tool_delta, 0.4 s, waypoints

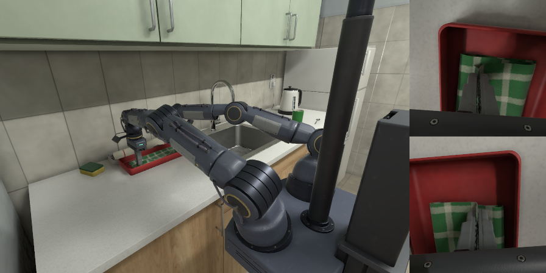R -164 448 1009, -6 97 23, 67 21 -71, 2. L -332 445 858, 0 100 1, -67 -1 74, 2. Base. Camera 480, -1 36 93, 100 4 0

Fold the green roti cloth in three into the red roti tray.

R500504506500500500498 L501508516503500500499 B500500500
